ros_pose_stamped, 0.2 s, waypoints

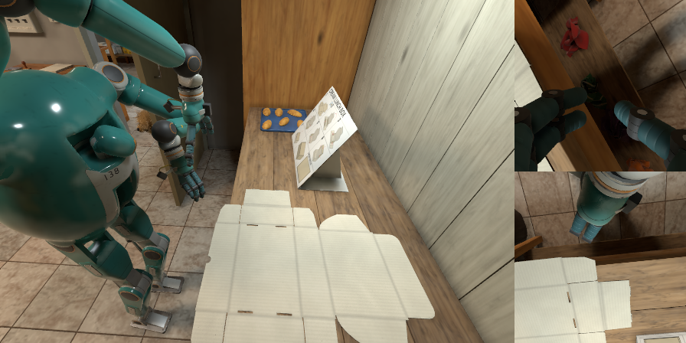R 386 52 228, 0 0 -100, 0 100 0, 126, tips 0 -87 138, 12 86 139, -12 86 139. L 347 35 34, 37 -25 -89, -75 49 -45, 24, tips 0 21 146, 12 -20 146, -12 -20 146. Base. Camera 614 -509 599, -8 78 -62, 99 11 2
right_pose: {position: {x: 0.3858, y: 0.0518, z: 0.2276}, orientation: {x: 0.000, y: 1.000, z: 0.000, w: 0.001}}
right_gripper: {position: 0.1261}
right_thumb: {thumb_x: 0.0000, thumb_y: -0.0868, thumb_z: 0.1384}
right_index: {index_x: 0.0115, index_y: 0.0863, index_z: 0.1394}
right_middle: {middle_x: -0.0115, middle_y: 0.0863, middle_z: 0.1394}
left_pose: {position: {x: 0.3469, y: 0.0349, z: 0.0337}, orientation: {x: -0.461, y: 0.857, z: -0.205, w: 0.108}}
left_gripper: {position: 0.0238}
left_thumb: {thumb_x: 0.0000, thumb_y: 0.0213, thumb_z: 0.1457}
left_index: {index_x: 0.0115, index_y: -0.0196, index_z: 0.1464}
left_middle: {middle_x: -0.0115, middle_y: -0.0196, middle_z: 0.1464}
base: {forward: 0.0000, left: 0.0000, turn_left: 0.000}

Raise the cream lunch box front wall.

right_pose: {position: {x: 0.3859, y: 0.0519, z: 0.2279}, orientation: {x: 0.000, y: 1.000, z: 0.000, w: 0.001}}
right_thumb: {thumb_x: 0.0000, thumb_y: -0.0871, thumb_z: 0.1383}
right_index: {index_x: 0.0115, index_y: 0.0859, index_z: 0.1388}
right_middle: {middle_x: -0.0115, middle_y: 0.0859, middle_z: 0.1388}
left_pose: {position: {x: 0.3400, y: 0.0383, z: 0.0325}, orientation: {x: -0.478, y: 0.853, z: -0.183, w: 0.103}}
left_gripper: {position: 0.0240}
left_index: {index_x: 0.0115, index_y: -0.0199, index_z: 0.1465}
left_middle: {middle_x: -0.0115, middle_y: -0.0199, middle_z: 0.1465}
base: {forward: -0.0001, left: 0.0000, turn_left: 0.000}
